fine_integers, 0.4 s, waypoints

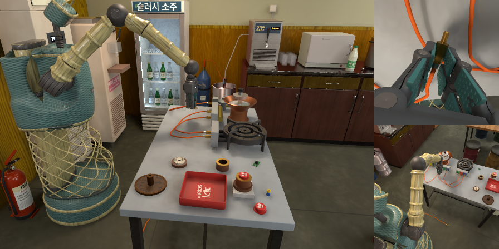R 847 -208 898, 0 0 -100, -52 -86 0, 15. Camera 749 -1650 1448, 5 90 -43, 100 -5 0
84748,-20837,89798,30258,-8405,-5,1523

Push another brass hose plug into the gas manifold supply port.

90114,-14818,88957,31304,-3013,-28,10
